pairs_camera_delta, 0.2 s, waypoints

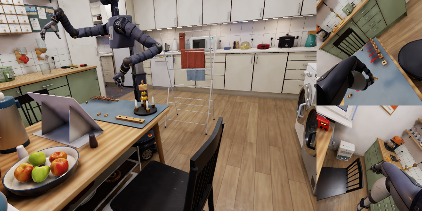R -884 -559 1526, 7 93 36, -85 24 -46, 96, tips 15 -12 123, 21 106 124, 4 106 125, -13 107 122, -28 104 102. L -301 -152 1483, 7 93 35, 91 9 -41, 0, tips 15 -40 124, 16 -56 125, 7 -45 63, -10 -42 56, -22 -42 51. Base. Camera 1270, -7 -93 -35

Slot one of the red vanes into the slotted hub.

R: position x=+0 y=+0 z=+0 thumb thumb_x=+0 thumb_y=+0 thumb_z=+0 | L: position x=+30 y=-14 z=-43 rotation rx=+0.1 ry=-1.4 rz=-0.8 thumb thumb_x=+1 thumb_y=-8 thumb_z=-3 index index_x=+1 index_y=+7 index_z=-2 middle middle_x=+0 middle_y=+1 middle_z=+1 ring ring_x=+0 ring_y=-1 ring_z=+0 little little_x=+1 little_y=+1 little_z=+0 | base forward=+0 left=+0 turn_left=+0.0
